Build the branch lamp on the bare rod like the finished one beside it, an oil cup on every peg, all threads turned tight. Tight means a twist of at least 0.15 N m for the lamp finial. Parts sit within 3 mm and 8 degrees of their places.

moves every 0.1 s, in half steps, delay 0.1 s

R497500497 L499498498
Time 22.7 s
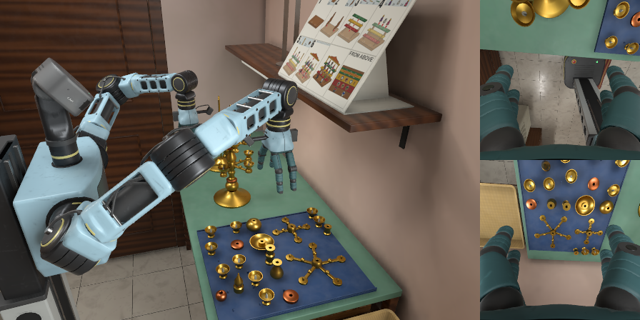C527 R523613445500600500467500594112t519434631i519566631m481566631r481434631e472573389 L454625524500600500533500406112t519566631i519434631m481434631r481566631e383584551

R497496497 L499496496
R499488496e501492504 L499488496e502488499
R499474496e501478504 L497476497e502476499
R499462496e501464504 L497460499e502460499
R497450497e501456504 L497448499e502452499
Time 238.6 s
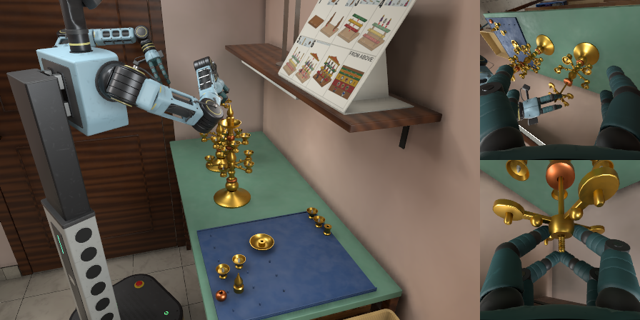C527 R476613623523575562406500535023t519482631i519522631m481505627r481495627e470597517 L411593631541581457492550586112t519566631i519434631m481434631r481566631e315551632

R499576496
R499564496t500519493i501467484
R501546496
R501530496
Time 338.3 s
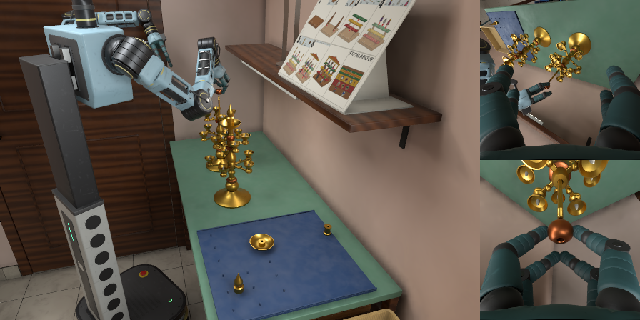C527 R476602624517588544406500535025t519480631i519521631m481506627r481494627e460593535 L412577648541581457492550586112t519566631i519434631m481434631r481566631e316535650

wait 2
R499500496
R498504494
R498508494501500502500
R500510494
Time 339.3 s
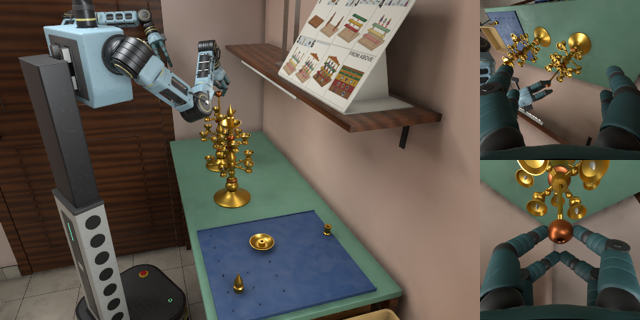C527 R476605624516588544406499535025t519480631i519521631m481506627r481494627e459595533 L412577648541581457492550586112t519566631i519434631m481434631r481566631e316535650

R499512496
hold
hold
hold
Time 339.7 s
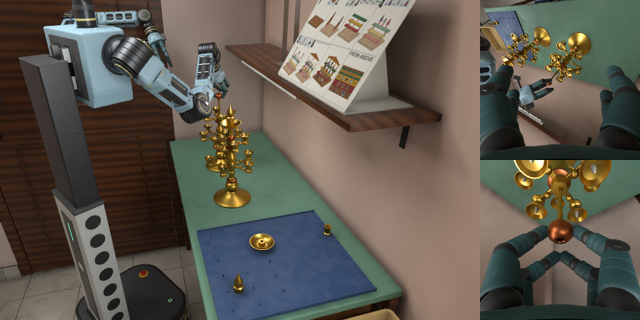C527 R476607624516588544406499535025t518480631i519521631m481506627r481494627e459596533 L412577648541581457492550586112t519566631i519434631m481434631r481566631e316535650

R501500496
R501508496504500499500t500512497i500480493m500497499r500503499
R500518494509500497500t500511497i500482493m500498499r500502499
R499530492515500495500t500510497i500483494m500499499r500501499e484530467
R499536492519500493500m500500499r500501500
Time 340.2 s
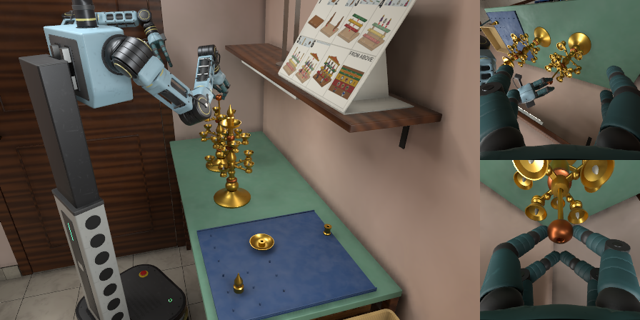C527 R476609624517587547406500535026t518480631i519521631m481506627r481493627e459597531 L412577649541581457492550586112t519566631i519434631m481434631r481566631e316535650

R499538492521500493500i500484495r500501500
R497536492519500493500t500509497r500501500
R497536492513500495500m500500501r500500499
R500538494
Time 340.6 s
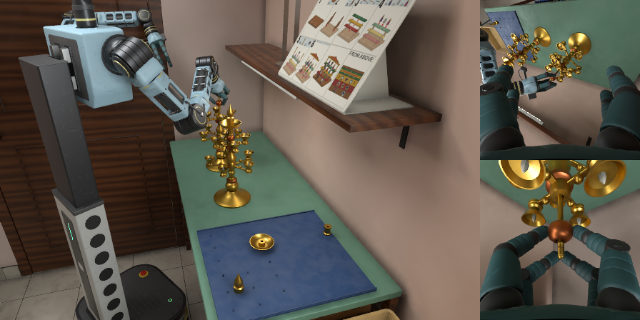C527 R475615623521580556406499535026t518480631i519521631m481507627r481493627e456602524 L412577648541581457492550586112t519566631i519434631m481434631r481566631e316535650

R501542496i499485495r500499500
R501546496
R501540496
R501530496
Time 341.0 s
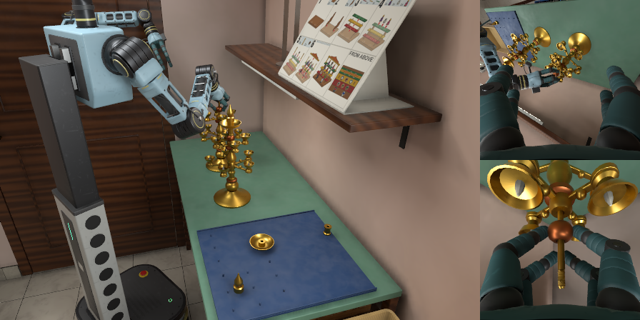C527 R476623623521579557406500535025t518480631i519521631m481508628r481492627e454605520 L412577648541581457492550586112t519566631i519434631m481434631r481566631e316535650

R501516496
hold
hold
hold
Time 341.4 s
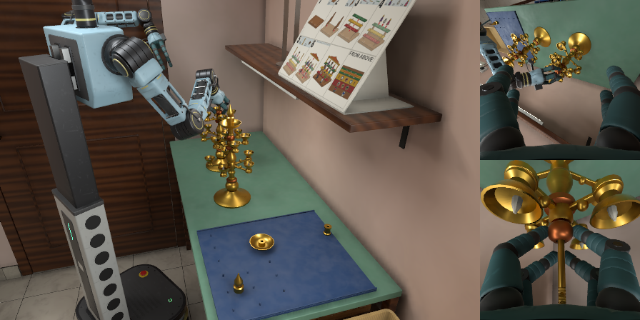C527 R476626623521579557406499535025t518480631i519522631m481508628r481492627e453605519 L412577648541581457492550586112t519566631i519434631m481434631r481566631e316535650

R499498496502502499500t500506498i500489496
Rt500502500i500496499
R501498496502504499500t500499500i500501500m500501500r500499500
R501498496500506500500t500497500i500503500m500503500r500497500
R501498496500506500500t500495500i500505500m500506501r500494501
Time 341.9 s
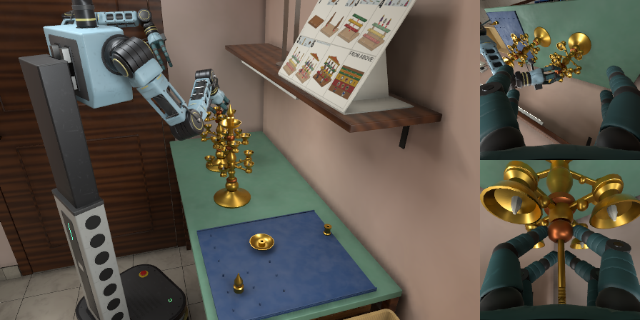C527 R476626623522579557407500537028t518479631i519523631m481508628r481492627e453606519 L412577648541581457492550586112t519566631i519434631m481434631r481566631e316535650

R499494496500506500500t500493500i500507500m500515502r500486503
R498478494t500496500i500504500m500515503r500486503
R495458487i500501500m500513502r500488503
R487438464r500492502
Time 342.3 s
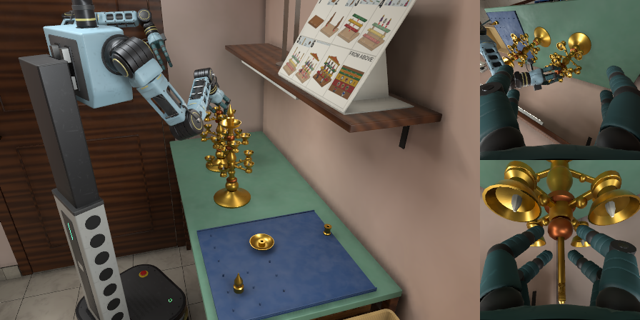C527 R475624623524579557408500540040t518473631i519529631m481521630r481480630e453606519 L412577648541581457492550586112t519566631i519434631m481434631r481566631e316535650

R478430440m500504501r500495501
R480430414i500499500m500503501
R491434399e508506444
R517444388500502500500e512504432
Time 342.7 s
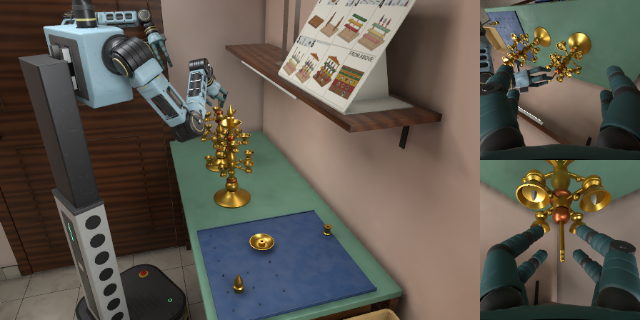C527 R472613613524579557408500540039t518473631i519528631m481526631r481474631e454606515 L412577648541581457492550586112t519566631i519434631m481434631r481566631e316535650

R544454385500506500500e515498424
R565464385498510501500e519492421
R579470389498514501500e518488426
R585472393496520501500e517486434
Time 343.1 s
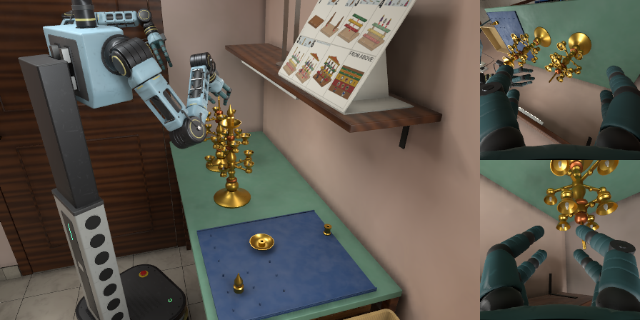C527 R478606596526578557409499542038t518473631i519527631m481527631r481473631e456606502 L412577648541581457492550586112t519566631i519434631m481434631r481566631e316535650

R590472396496528501500e514484444
R590472396494534502500e514484455
R588474396494540502500e511484460
R588482394494544502500e506488464
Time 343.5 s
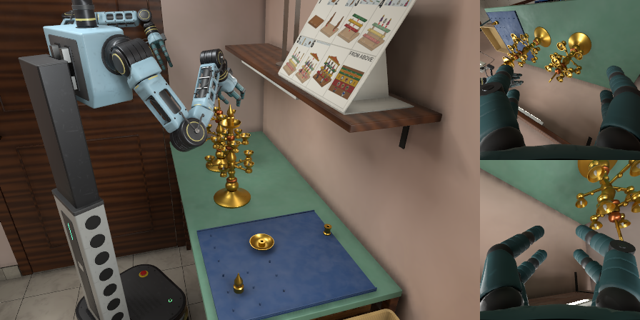C527 R494601576533580550418499557038t518473631i519527631m481527631r481473631e458604492 L412577648541581457492550586112t519566631i519434631m481434631r481566631e316535650

R587492392494546502500e499490462
R582512392498546501500e482498455
R579530393499546498500e467504448
R573550395502546495500e451510447
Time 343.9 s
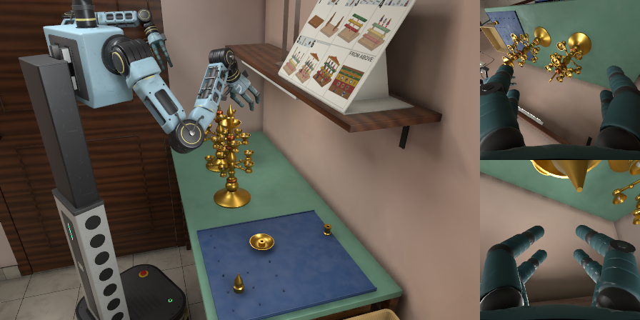C527 R509600558543581539435499576038t518473631i519527631m481527631r481473631e458602485 L412577648541581457492550586112t519566631i519434631m481434631r481566631e316535650

R570562399502546493500e446512456
R569570401502548493500
R570572405500548494500
R573572406501548496500
